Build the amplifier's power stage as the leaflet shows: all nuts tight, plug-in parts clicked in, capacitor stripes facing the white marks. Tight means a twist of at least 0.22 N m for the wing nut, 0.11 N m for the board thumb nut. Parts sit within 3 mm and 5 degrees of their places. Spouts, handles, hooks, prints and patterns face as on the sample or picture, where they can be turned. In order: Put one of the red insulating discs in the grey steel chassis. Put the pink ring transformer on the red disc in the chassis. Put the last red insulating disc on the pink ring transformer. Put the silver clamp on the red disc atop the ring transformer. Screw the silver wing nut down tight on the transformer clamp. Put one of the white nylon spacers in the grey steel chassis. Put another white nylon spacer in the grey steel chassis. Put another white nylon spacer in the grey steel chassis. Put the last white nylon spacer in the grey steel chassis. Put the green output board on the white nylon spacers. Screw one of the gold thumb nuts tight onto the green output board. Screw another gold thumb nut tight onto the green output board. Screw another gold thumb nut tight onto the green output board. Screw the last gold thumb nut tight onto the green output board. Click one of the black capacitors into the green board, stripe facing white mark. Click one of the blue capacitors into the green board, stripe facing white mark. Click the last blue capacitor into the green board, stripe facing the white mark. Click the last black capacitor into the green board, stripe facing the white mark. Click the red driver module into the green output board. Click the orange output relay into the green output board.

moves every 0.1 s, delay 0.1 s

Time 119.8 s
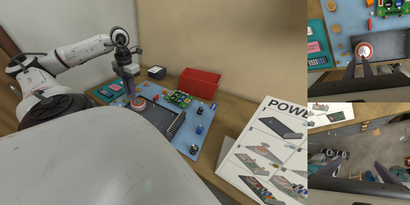C543 R598560166500600500553500415128e553507107 L468588357501600501582500443023e403539323 E558542

L461527503500489500500e480501468
L475524502500493500500e488501480
L488519501500497501500e494500491
L497510501e499501497
hold
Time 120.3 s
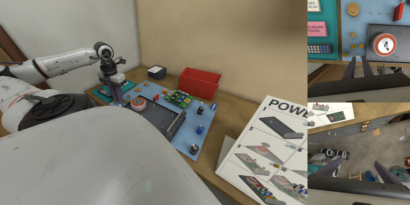C543 R598560166500600500553500415128e553507107 L451600358500600500590500457023e394539310 E558542

L500500500
hold
L500501500
L501505500
L501509500
L500512500
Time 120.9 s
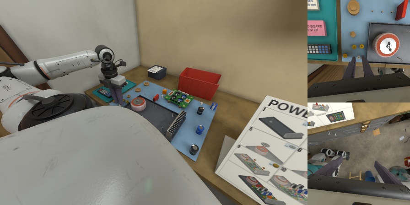C543 R598560166500600500553500415128e553507107 L451602358500600500590500457023e394540310 E558542

L500513500
L500511499
L500507500
L499504500
hold
